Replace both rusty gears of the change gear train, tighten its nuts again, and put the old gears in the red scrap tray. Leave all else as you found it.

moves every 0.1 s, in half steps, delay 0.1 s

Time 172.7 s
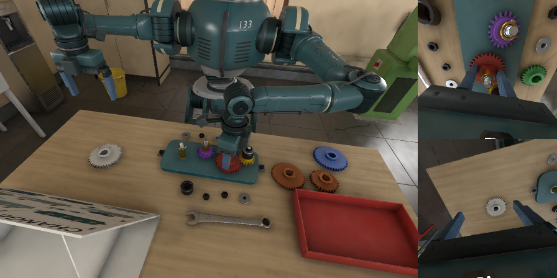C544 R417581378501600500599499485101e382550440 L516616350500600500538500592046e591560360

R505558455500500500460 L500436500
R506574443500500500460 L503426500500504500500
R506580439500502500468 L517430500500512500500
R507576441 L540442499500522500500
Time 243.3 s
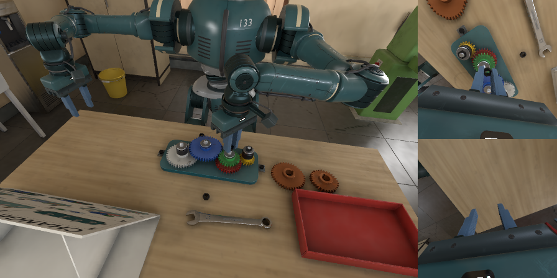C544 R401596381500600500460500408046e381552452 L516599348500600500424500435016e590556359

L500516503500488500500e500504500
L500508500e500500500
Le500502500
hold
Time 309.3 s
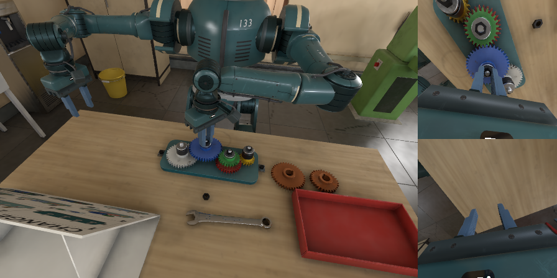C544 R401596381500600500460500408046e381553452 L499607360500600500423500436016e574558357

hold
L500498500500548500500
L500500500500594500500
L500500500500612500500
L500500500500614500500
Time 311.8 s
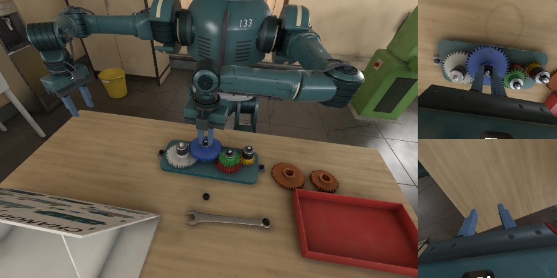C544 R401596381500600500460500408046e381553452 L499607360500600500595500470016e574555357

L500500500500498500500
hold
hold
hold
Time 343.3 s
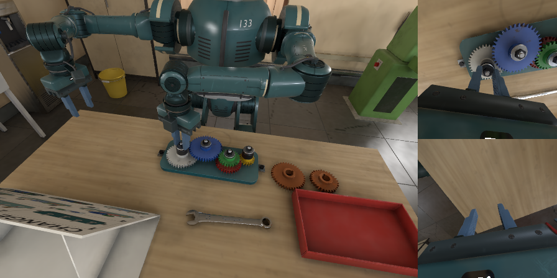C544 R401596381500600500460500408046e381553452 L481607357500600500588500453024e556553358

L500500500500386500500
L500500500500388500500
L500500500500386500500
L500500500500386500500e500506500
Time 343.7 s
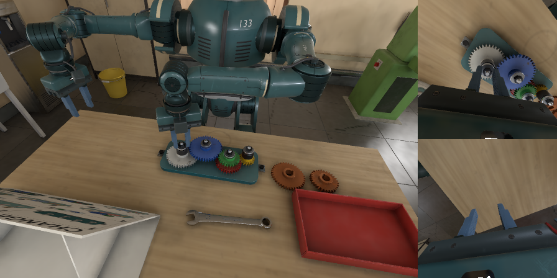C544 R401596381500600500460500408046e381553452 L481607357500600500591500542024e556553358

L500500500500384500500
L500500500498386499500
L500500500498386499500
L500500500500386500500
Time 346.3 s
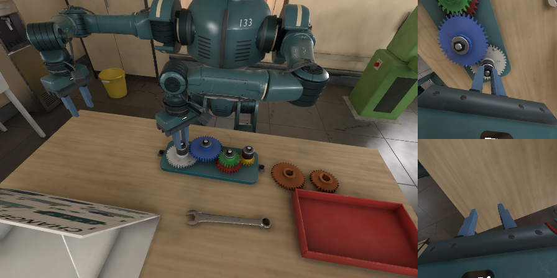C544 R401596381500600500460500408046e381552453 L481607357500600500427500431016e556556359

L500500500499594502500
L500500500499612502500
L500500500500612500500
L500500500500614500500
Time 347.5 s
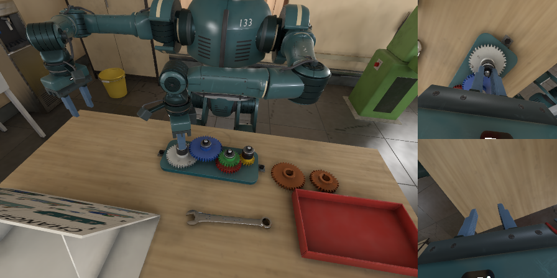C544 R401596381500600500460500408046e381552453 L481607357500600500498500600016e556554358

L500500500500616500500
L500500500502614501500
L500500500502614501500
L500500500500614500500
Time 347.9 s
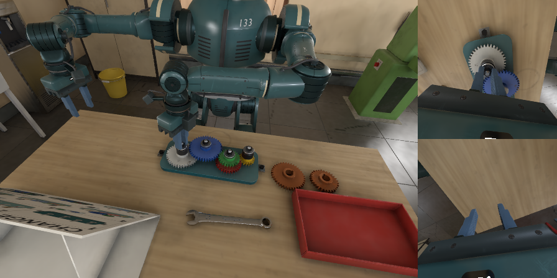C544 R401596381500600500460500408046e381552453 L481607357500600500566500576016e556554358

L500500500500608500500
L500500500500576500500
L500500500500540500500
L500500500500536500500
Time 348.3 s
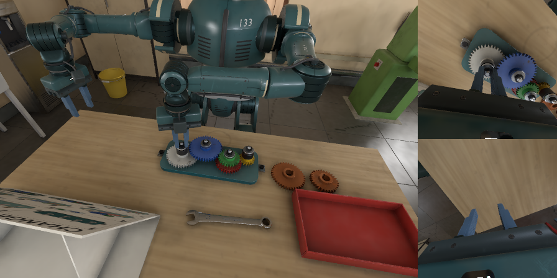C544 R401596381500600500460500408046e381552453 L481607357500600500599500511016e556554358

L500500500500546500500
L500500500500552500500
L500500500500552500500
L500500500500540500500
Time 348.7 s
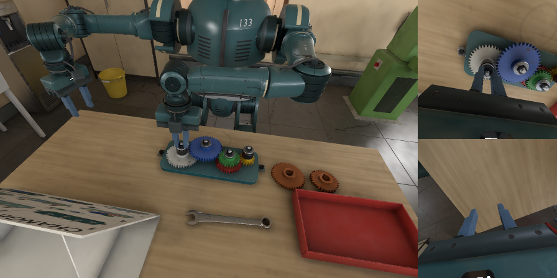C544 R401596381500600500460500408046e381552453 L481607357500600500599500483016e556553358

L500500500500528500500
L500500500500500500500
hold
L500500500500492500500
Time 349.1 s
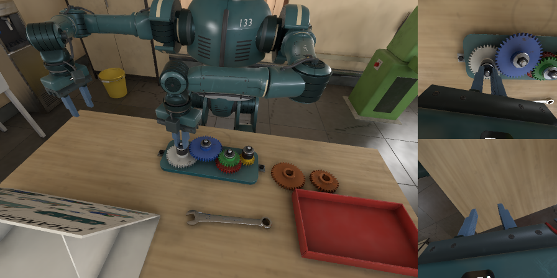C544 R401596381500600500460500408046e381552453 L481607357500600500594500465016e556553358

hold
hold
L500500500500498500515
L500496500500498500514
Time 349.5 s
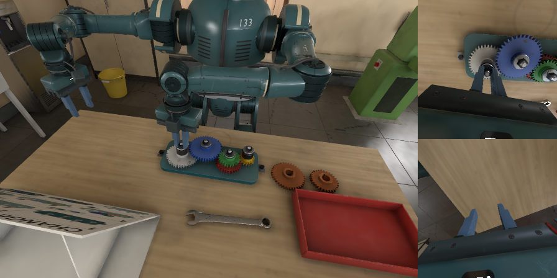C544 R401596381500600500460500408046e381552453 L481607357500600500595500468016e556553358

L500478500
L502460497500494500523
L513454482500478500500
L525462464501460498500
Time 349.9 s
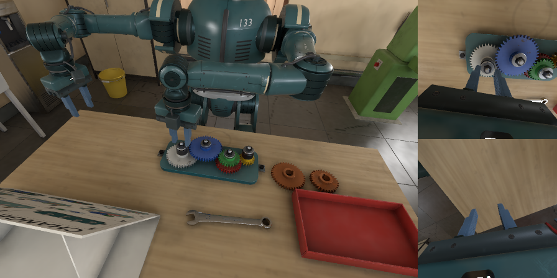C544 R401596381500600500460500408046e381552453 L481603357500600499595500470031e556551358

L540484440500438500500
L551510423500422500500
L559524412500408500500
L560524410500400500500
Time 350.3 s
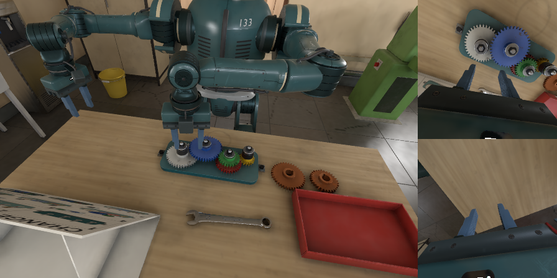C544 R401596381500600500460500408046e381552453 L489599345500600500599500512052e563549357

L561522409500394500500
L560522408500394500500
L560524410498400499500
L557522415498410499500
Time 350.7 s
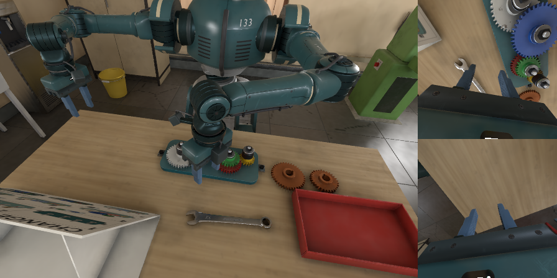C544 R401596381500600500460500408046e381552453 L503604323500600501557500582052e571552357

L550518425498428499500
L540514440500450500500
L527510458500468500500
L517506475498482499500
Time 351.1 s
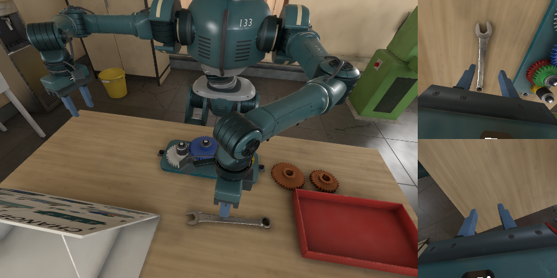C544 R401596381500600500460500408046e381552453 L512608310500600501515499599052e570554357

L508502489
hold
L498500499
hold
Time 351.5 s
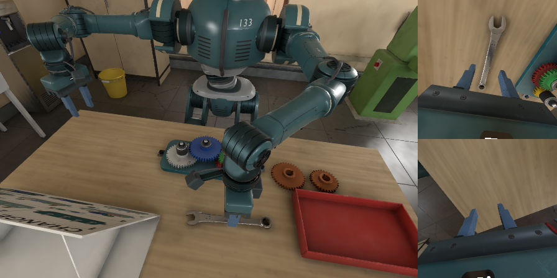C544 R401596381500600500460500408046e381552453 L514609306500600500507500600052e570554357

hold
hold
L499516502500500500484
L498534503
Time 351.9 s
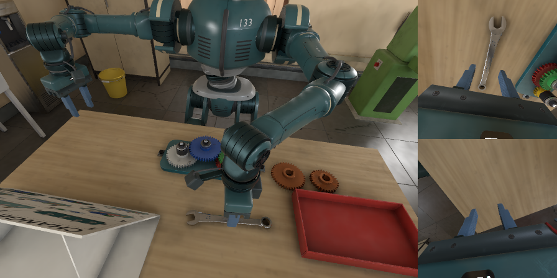C544 R401596381500600500460500408046e381552453 L514609306500600500507500600052e570554357

L497548505
L498550503
L499544502
L500530500
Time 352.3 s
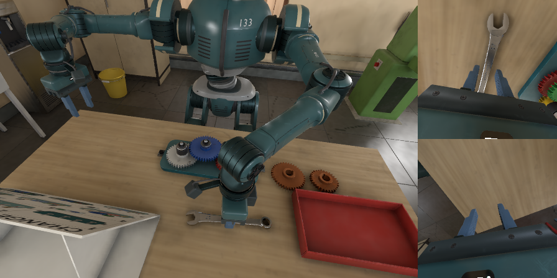C544 R401596381500600500460500408046e381552453 L514619307500600500507500600036e569558357

L499516502
hold
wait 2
L500502500
L501504498499502502500
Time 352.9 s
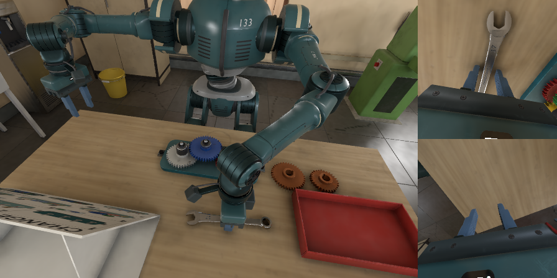C544 R401596381500600500460500408046e381552453 L513622307500600500507500600036e569560357

L501506498
L500506500500500500500
L499508502
L500508500
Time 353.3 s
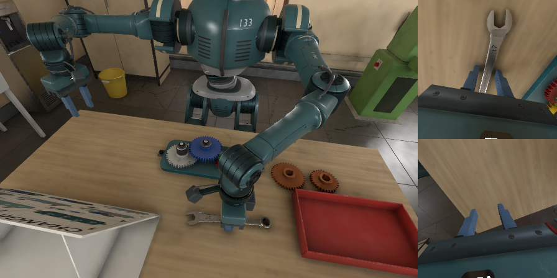C544 R401596381500600500460500408046e381552453 L513623307500600500508500600036e569561357

L500500500
hold
hold
hold
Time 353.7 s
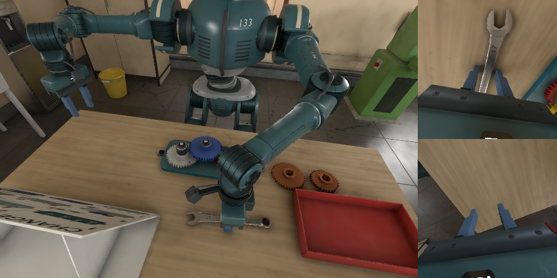C544 R401596381500600500460500408046e381552453 L513623307500600500507500600036e569561357

hold
hold
hold
L500498500500500500464
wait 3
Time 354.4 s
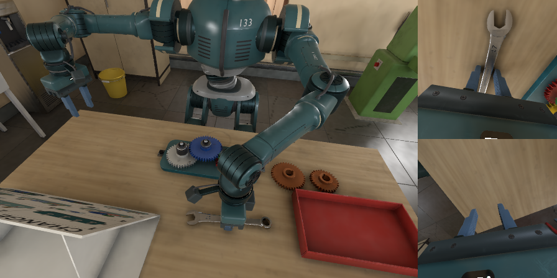C544 R401596381500600500460500408046e381552453 L513623307500600500507500600020e569561357

hold
hold
L500498500
L500482500
L500464500
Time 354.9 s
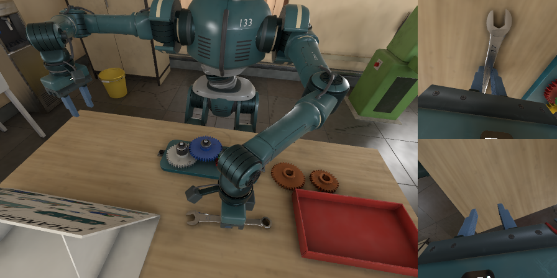C544 R401596381500600500460500408046e381552453 L513623307500600500507500600017e569561357

L500458500
L500466500
L500482500
L500492500
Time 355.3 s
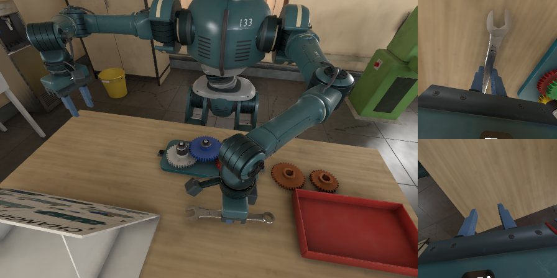C544 R401596381500600500460500408046e381552453 L513615307500600500507500600017e570557357

hold
hold
L500480500500488500500
L499458502500474500500
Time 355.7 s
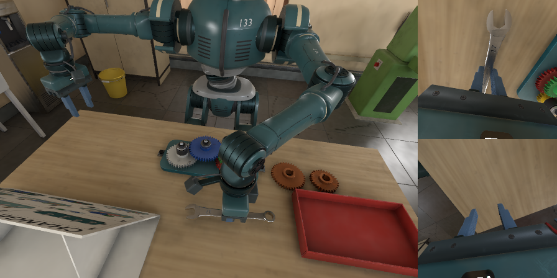C544 R401596381500600500460500408046e381552453 L513614307500600500507500600017e570557357

L498440513500458500500
L497440529502446501500
L497456554502432501500
L493476576501422498500
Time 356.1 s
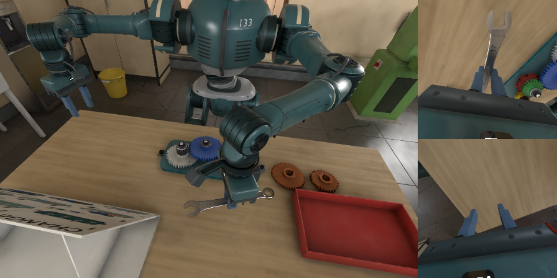C544 R401596381500600500460500408046e381552453 L513603311499600500473500596017e572552357

L491486589501412498500
L491488594500404500500
L494490593500402500500
L492490595503398500500
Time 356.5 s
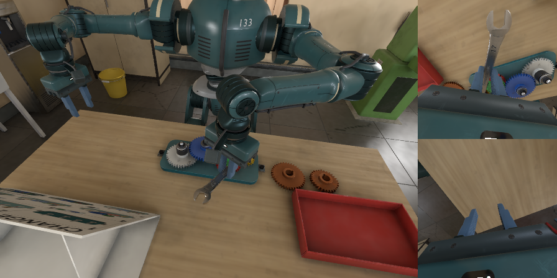C544 R401596381500600500460500408046e381552453 L511600332500600499415500552017e583550358

L491490594503398500500
L490490598501396498500
L491490601501398498500
L491490601500402500500
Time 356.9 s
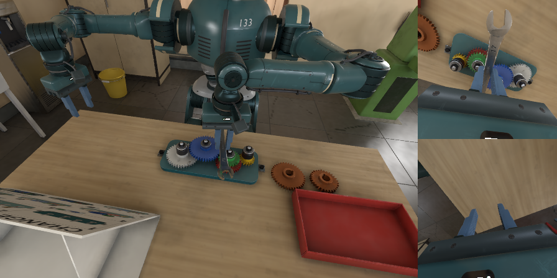C544 R401596381500600500460500408046e381552453 L510598350500600500401500489017e585549358

L492494592502416501500
L492500582502430501500
L493520559503448500500
L495542538501460498500
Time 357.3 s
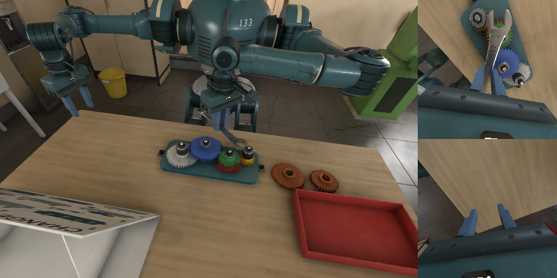C544 R401596381500600500460500408046e381552453 L509597368499600500422499437017e584548358

L497548518501476498500e494516498
L499536504
L505520496500498500500
L511508495
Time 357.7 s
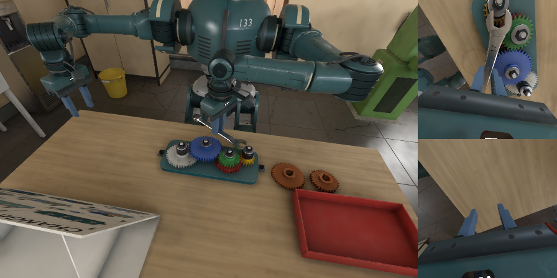C544 R401596381500600500460500408046e381552453 L508606372500600501432501426017e582551358

L514500498500504500500
L513498502500508500500
L513498502500510500500
L516500501498510499500
